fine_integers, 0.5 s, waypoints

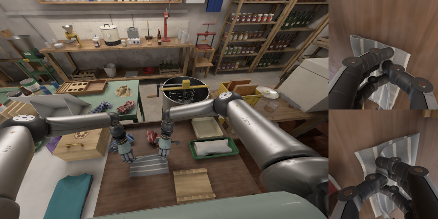R 414 -24 41, -40 20 -89, -91 -1 41, 0, tips 0 -3 145, 23 -2 144, 0 12 149, -23 -4 144. L 408 173 44, -41 -20 -89, 91 0 -42, 0, tips 0 7 145, 23 5 144, 0 -11 149, -23 4 144. Base. Camera 136 -8 779, 68 -8 -73, -11 -99 0
41410,-2403,4149,20297,-20962,-6502,0,0,-267,14524,2303,-158,14412,0,1184,14872,-2303,-359,14448,40850,17349,4406,-20058,-20975,6680,0,0,696,14490,2303,547,14418,0,-1064,14894,-2303,430,14378,0,0,0

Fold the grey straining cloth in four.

41857,-2400,3586,20250,-20922,-6584,0,0,828,13961,2303,-137,14475,0,-24,14434,-2303,-406,14423,41364,17331,3808,-20038,-20954,6719,24,0,-394,13962,2303,577,14401,0,255,14376,-2303,404,14358,20,-7,-2
